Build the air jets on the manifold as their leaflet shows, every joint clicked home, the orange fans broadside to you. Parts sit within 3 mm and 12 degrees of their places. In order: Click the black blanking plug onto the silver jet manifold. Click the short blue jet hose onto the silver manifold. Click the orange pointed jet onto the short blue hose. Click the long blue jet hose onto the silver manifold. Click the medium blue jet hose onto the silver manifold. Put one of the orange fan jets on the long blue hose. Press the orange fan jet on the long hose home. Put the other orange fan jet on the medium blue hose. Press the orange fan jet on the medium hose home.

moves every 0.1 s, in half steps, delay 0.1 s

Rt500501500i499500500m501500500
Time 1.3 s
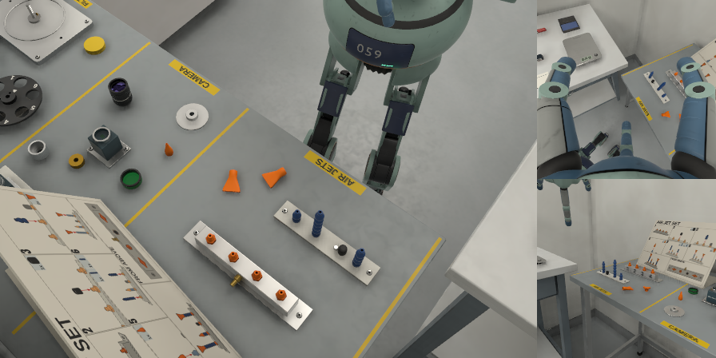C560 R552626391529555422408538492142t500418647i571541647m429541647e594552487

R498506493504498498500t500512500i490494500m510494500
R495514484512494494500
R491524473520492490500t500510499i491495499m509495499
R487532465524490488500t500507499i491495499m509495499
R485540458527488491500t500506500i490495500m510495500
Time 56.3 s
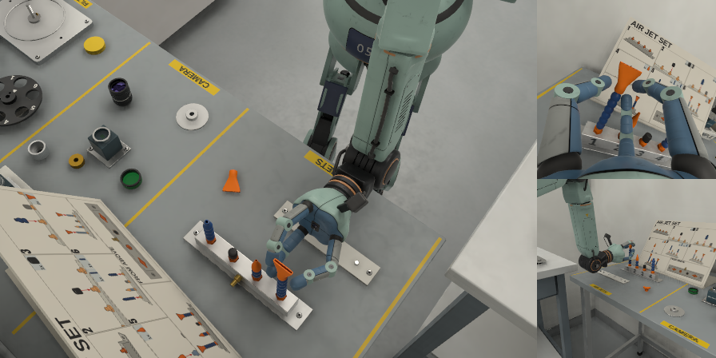C560 R505677313438488422421506561028t500467647i517510646m488507646e550603391

R521478539504502498500
R503446535510502497500
R478426518512502497500
R461442492514502495500
R459478468512500497500
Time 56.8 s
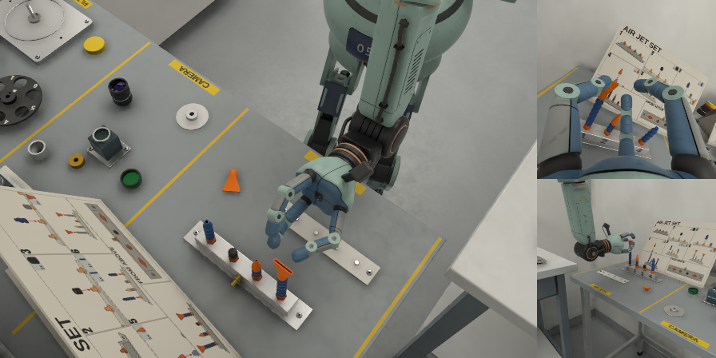C560 R503665319437497422422502563029t500467647i518511646m488507646e551588400

R474502472508500499500
R490516490
R500520500
R502520501
R500520500t500501500
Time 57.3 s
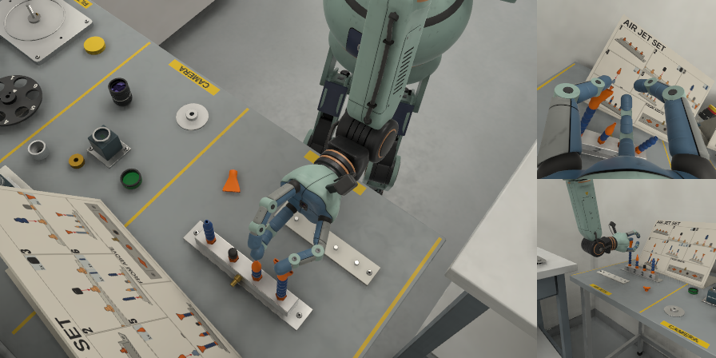C560 R500667315437499422422501563029t500467647i518511646m488507646e549589399

R500524500
hold
R500522500
hold
hold
R500512500
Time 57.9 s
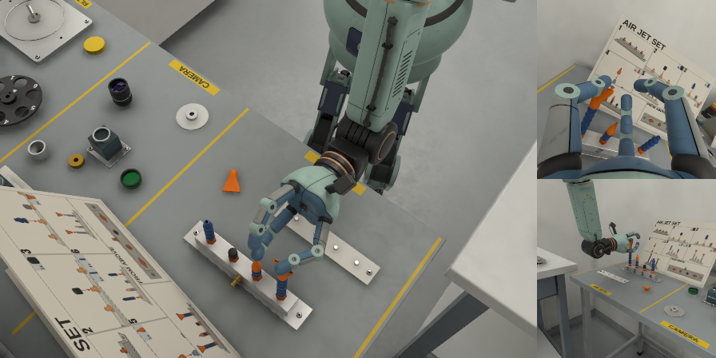C560 R500667315437498422422503563029t500467647i518511646m488507646e549590399

R500502500
R501490498
R500478500
R497472508508498499500
R493476515516496495500
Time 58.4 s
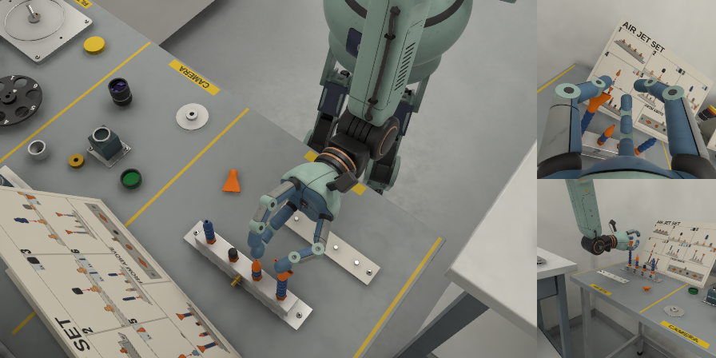C560 R500664316437502422422500563028t500468647i518511646m488507646e549585402

R491484521523494493500
R491494528529494489500
R489504534533494487500
R486510537535492487500
R485514542535492487500
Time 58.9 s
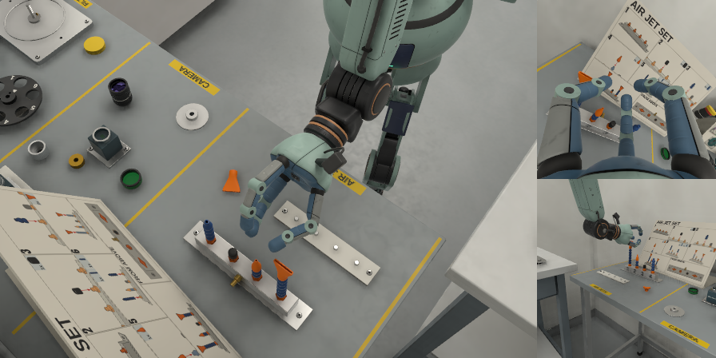C560 R497664324444529423418491557028t500468647i518511646m488507646e549572415

R483518545534494489500
R483522548534494489500
R482526549535494487500
R481528551534494486500
R480532552534494486500
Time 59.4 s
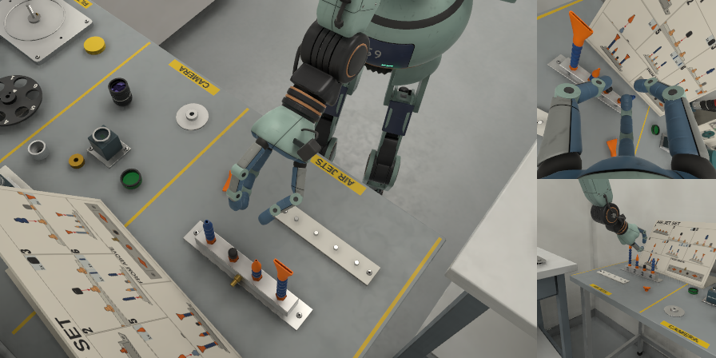C560 R492671337453558433413484547028t500468647i518511646m488507646e547566425

R481532551534494486500
R480534548534492486500
R480536548534492486500
R480538548534494486500
R482538547532492485500
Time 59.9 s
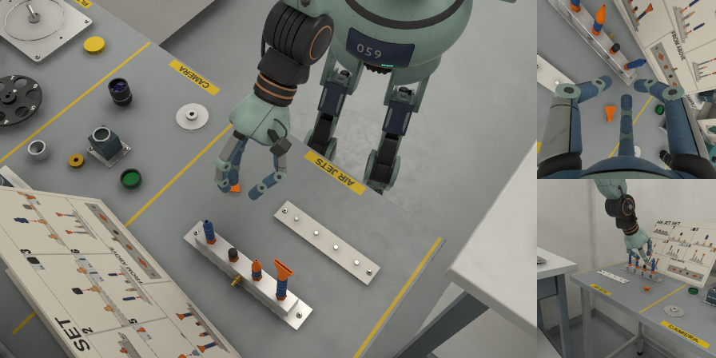C560 R488681352466581453408482536028t500468647i518511646m488507646e542565428

R481536544532490485500
R482534539531490483500
R485536539532490482500
R486534535532490482500
R486532527531488483500
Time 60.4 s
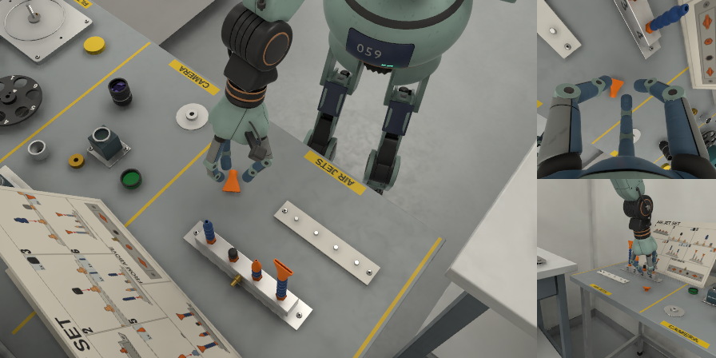C560 R484691363483596476403488522028t500468647i518511646m488507646e535571425

R488530521529486482500
R491526518526486482500
R495522514524488486500
R497520508519490489500
R498516503509494495500
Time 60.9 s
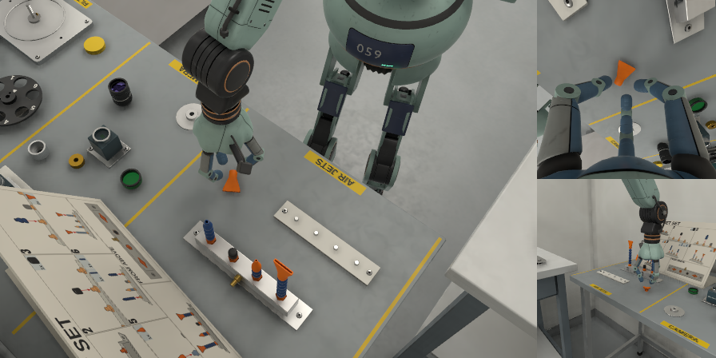C560 R482698368499600498400499509028t500468647i518511646m488507646e527580419

R499512502
R500506500
hold
hold
hold
R502514501
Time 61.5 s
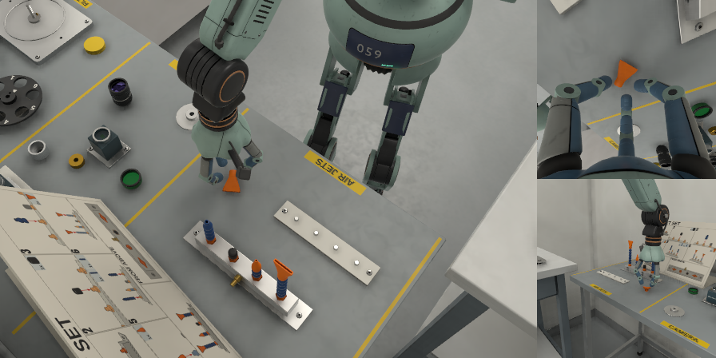C560 R482699368499600499400499508028t500468647i518511646m488507646e527581418

R502528501
R500532500
R500526500
R500516500
hold
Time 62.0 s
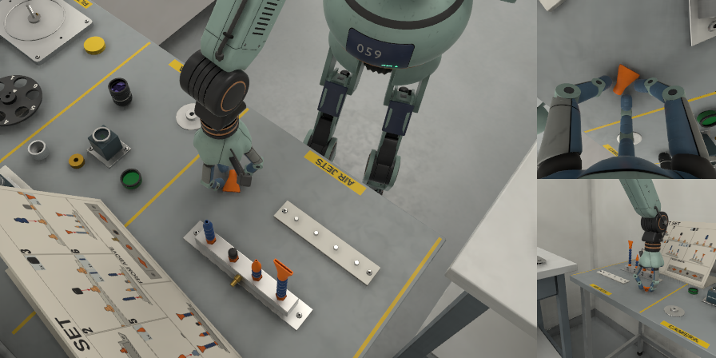C560 R482705368499600499400499508028t500468647i518511646m488507646e525584416

hold
Rt500505500i497498500m504498500
hold
Rt500505500i497498500m504498500
Rt500505500i497498500m504498500
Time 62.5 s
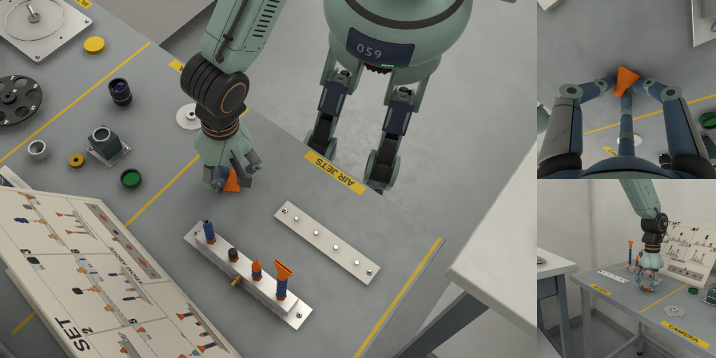C560 R482706368499600499400499508022t500472647i516509646m491505646e525584416

Rt500506500i497498500m504498500
Ri497498501m504497500
R499500502t500501500i496498501
R498488499495504506500i496497500
R498472493489506511500i494497499
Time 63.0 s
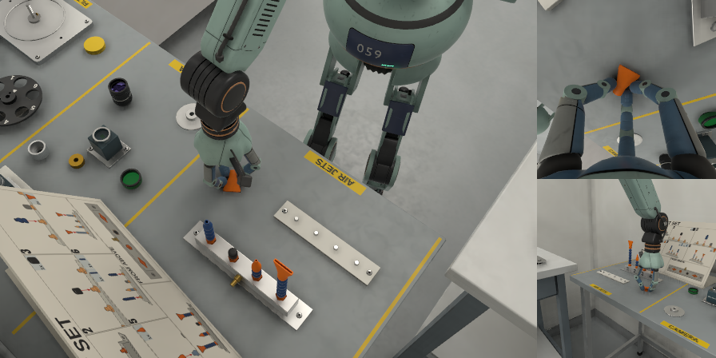C560 R482705368498600498400498509014t500474648i511506647m495504647e526583416

R500466490481510515500t500501499i494497499
R500470490474514520500i495497500
R499474489471514521500t500503499
R499474484471512521500t500506498i495497496m507497496
R499474482472512519500t500510497i492495494m511494494
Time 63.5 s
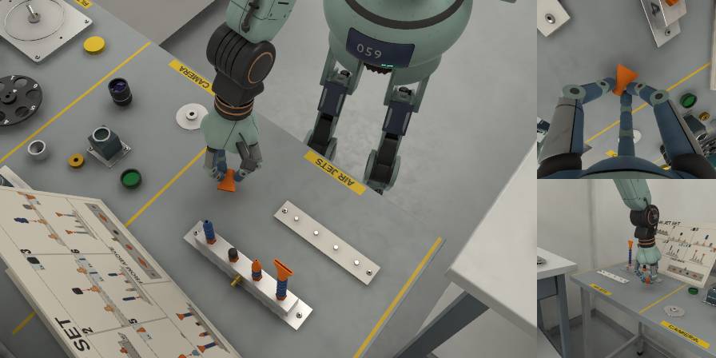C560 R481697364479595476404485522011t500475647i507504648m494503648e533573423

R498472480471512518500t500511496i489494492m514493491
R496472479468512518500
R497474478468512518500t500510496
R498476476469510517500
R498476473468510515500
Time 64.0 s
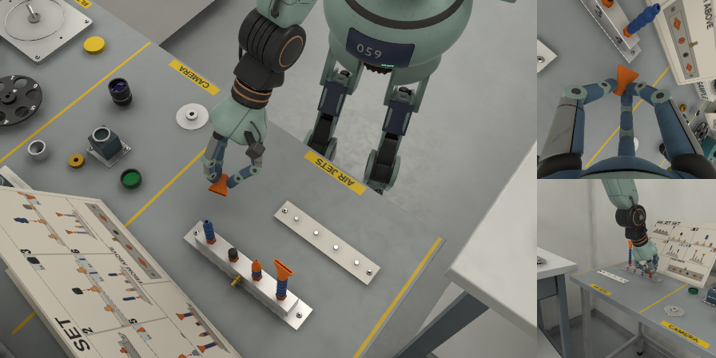C560 R480689358461580454410478538008t500477647i507503646m496503647e537569425

R498478473468510515500
R495478474468508515500
R495478474466508514500
R496480472465508513500
R496484472465506513500
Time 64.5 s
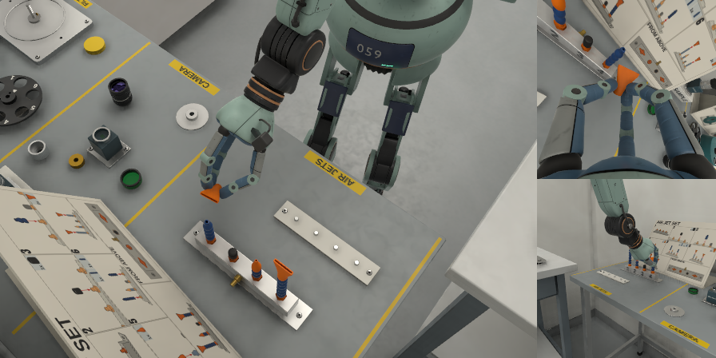C560 R479682350447557437417481552008t500477646i507504646m496503647e537571422

R495486474465506513500
R495486474465506513500
R495488474465504513500
R496492476465504513500
R494496478465504513500
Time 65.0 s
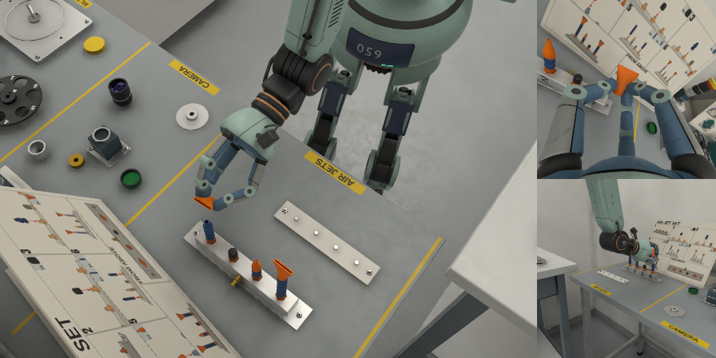C560 R477678342439527425421491561008t500477646i507504646m496503647e534580414

R496498479463502512500
R498502483463502512500
R498506486465502513500
R499508489467500513500
R498510493469500511500
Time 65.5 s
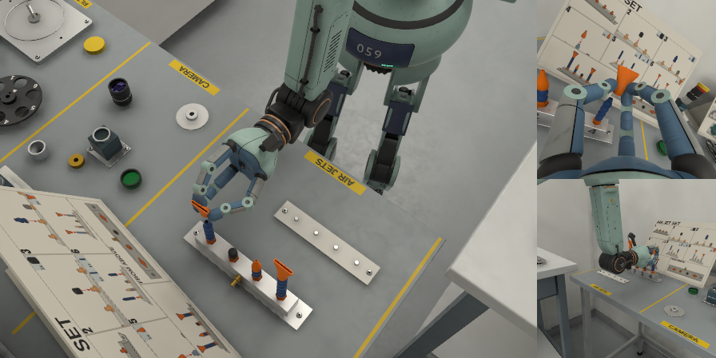C560 R477677338437496423423503563008t500477646i507504646m496503647e529596403

R498512496475500509500
R500514497486500505500
R498510499
hold
R500502500
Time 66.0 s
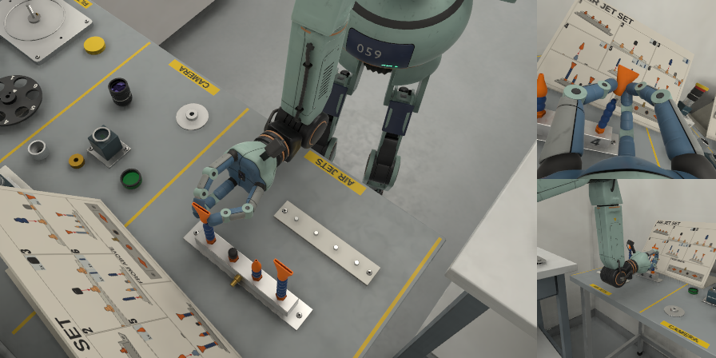C560 R476679337437484424422508562008t500477646i507504646m496503647e527605400

R500502500
hold
R500500500499500502500
R500506500497502508500
R502512501494502511500
